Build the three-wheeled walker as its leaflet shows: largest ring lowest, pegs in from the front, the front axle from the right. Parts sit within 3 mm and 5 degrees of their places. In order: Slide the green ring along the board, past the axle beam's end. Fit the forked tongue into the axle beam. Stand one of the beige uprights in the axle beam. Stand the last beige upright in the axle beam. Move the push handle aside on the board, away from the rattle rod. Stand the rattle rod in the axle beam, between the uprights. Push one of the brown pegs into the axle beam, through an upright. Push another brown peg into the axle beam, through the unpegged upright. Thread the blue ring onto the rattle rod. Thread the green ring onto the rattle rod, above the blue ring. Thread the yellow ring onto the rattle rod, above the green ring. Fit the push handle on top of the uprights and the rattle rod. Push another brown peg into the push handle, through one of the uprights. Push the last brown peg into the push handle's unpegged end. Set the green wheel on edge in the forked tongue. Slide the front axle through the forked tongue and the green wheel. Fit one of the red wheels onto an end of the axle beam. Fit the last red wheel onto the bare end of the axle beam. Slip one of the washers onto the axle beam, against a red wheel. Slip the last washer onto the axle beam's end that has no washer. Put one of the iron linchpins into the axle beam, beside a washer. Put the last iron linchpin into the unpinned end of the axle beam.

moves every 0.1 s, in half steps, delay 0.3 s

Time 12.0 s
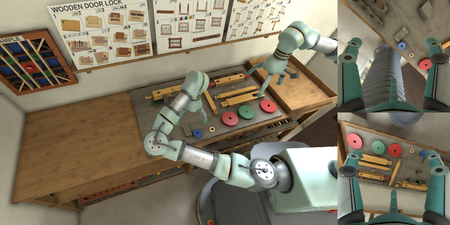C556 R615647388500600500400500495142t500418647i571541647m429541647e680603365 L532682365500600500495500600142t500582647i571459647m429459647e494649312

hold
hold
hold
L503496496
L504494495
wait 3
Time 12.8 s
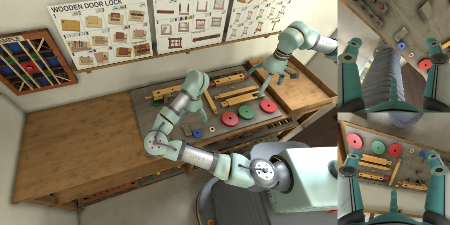C556 R615647388500600500400500495142t500418647i571541647m429541647e680603365 L532682365500600500495500600142t500582647i571459647m429459647e494649312

hold
B501502503
B503507511
B507515523
B510523536
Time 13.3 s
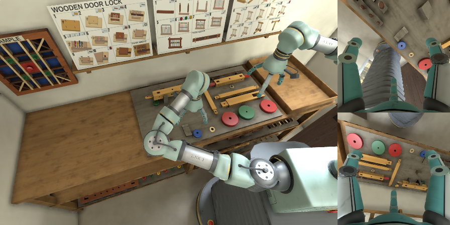C556 R615647388500600500400500495142t500418647i571541647m429541647e680603365 L532681365500600500494500600142t500582647i571459647m429459647e494649312

B513531548
B515538559
L495500496500500500500 B517544568
B519548574
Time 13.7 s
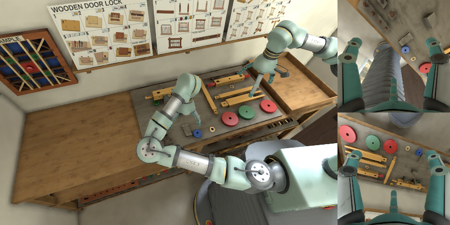C556 R596647389500600499401500486142t500418647i571541647m429541647e662603372 L516681358500600500485500599142t500582647i571459647m429459647e483649301

L502496495 B520551578
B520553581
B519553582
B519552580
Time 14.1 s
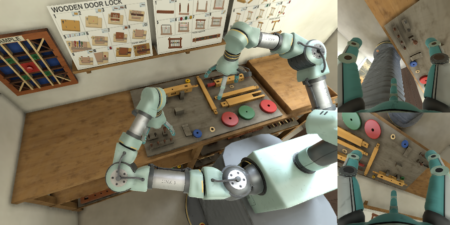C556 R553647384500600500406500466142t500418647i571541647m429541647e622602381 L481681337500600500465500594142t500582647i571459647m429459647e461649275

B519549575
B518545569
B516539561
B513533551
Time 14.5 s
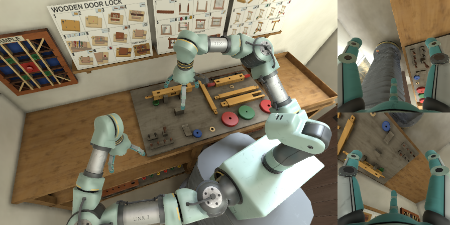C556 R509647368501600500416501445142t500418647i571541647m429541647e578602382 L449681306500600500445500583142t500582647i571459647m429459647e444649242

B510526540
B507518527
B504509514
hold
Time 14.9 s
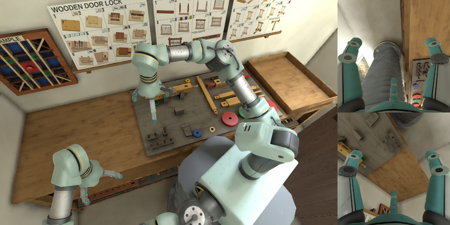C556 R482647353501600500425501433142t500418647i571541647m429541647e548602377 L432681282500600500433500574142t500582647i571459647m429459647e437649218

hold
hold
hold
hold
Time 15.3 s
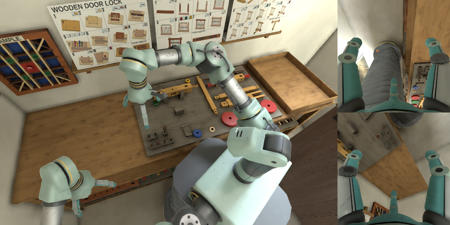C556 R479647350500600500427500432142t500418647i571541647m429541647e544602376 L431681279500600500431500572142t500582647i571459647m429459647e436649214

hold
hold
hold
R506500503t500501500i499500500m501500500 L505496502
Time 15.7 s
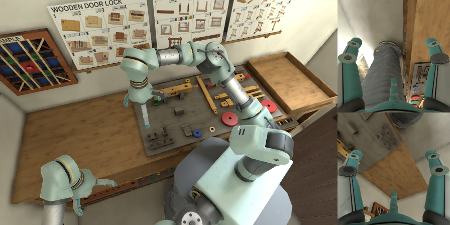C556 R478647349501600500427501432142t500418647i571541647m429541647e543603375 L430681278500600500431500572142t500582647i571459647m429459647e436649214

R503512505505498502500t500503501i496498502m504498502
R499532507510494502500t500501500i499500500m501500500
R495562516520488503500
R494590528530482505500i502501499m498501499
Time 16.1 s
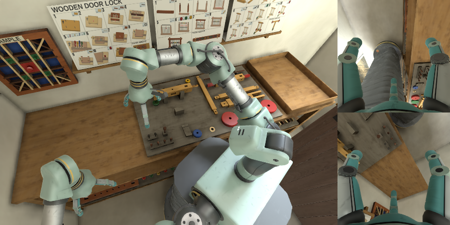C556 R479647350500600500427500431142t500419647i569540647m431540647e543603375 L431681279500600500431500573142t500582647i571459647m429459647e436649214

R494608540535478506500
R495614550539476505500
R498614556538474503500
R499612562539472502500
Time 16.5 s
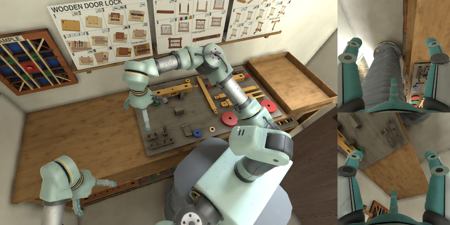C556 R477660354498599514433509426142t500420647i570541647m430541647e542607378 L430681278500600500431500572142t500582647i571459647m429459647e436649214

R502608569538470500500
R503604575538470498500
R505598583535470497500
R506596589534468496500
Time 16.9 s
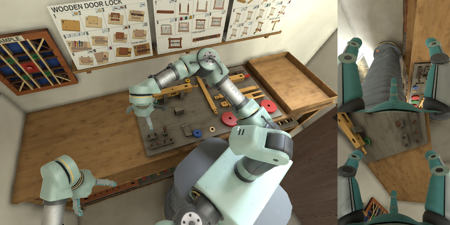C556 R476678364493594534444525421142t500420647i570541647m430541647e540614381 L430681278500600500431500573142t500582647i571459647m429459647e436649214

R507590596533468494500
R508588600532466492500
R510582605530464489500
R510578610527464488500
